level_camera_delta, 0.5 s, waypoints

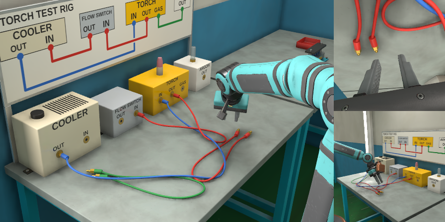R 239 673 1282, 12 86 50, -97 -1 25, 32. Camera 750, 1 45 89, 100 -2 0

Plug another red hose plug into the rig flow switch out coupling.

R519510477500515499500
